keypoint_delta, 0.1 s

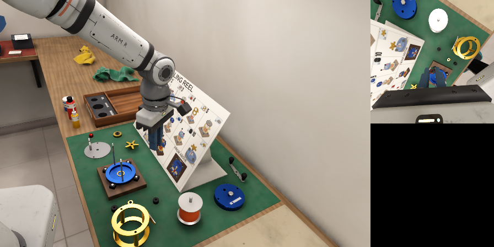R -51 455 574, 0 100 0, -47 0 -88, 14. Base. Camera 1450, 4 55 83, 100 -7 0

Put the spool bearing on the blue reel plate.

R445509519493500488505500513 B500500500
